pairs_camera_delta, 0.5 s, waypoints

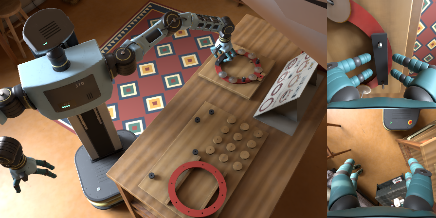R -473 256 1134, 7 58 81, 91 -36 18, 112, tips 19 -66 131, 19 66 131, -19 66 131, -19 -66 131. L 319 -273 1665, 8 59 81, -75 -50 43, 38, tips 19 27 111, 19 -27 111, -19 -27 111, -19 27 111. Base. Camera 1248, -7 -58 -81

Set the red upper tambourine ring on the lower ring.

R: position x=+0 y=-1 z=+0 thumb thumb_x=+0 thumb_y=+0 thumb_z=+0 ring ring_x=+0 ring_y=+0 ring_z=+0 | L: position x=-34 y=+37 z=-85 rotation rx=+0.7 ry=+6.3 rz=+9.1 grip=+1 thumb thumb_x=+0 thumb_y=+0 thumb_z=-1 index index_x=+0 index_y=+0 index_z=+0 middle middle_x=+0 middle_y=-1 middle_z=+0 ring ring_x=+0 ring_y=+1 ring_z=+1 | base forward=+0 left=+0 turn_left=+0.0
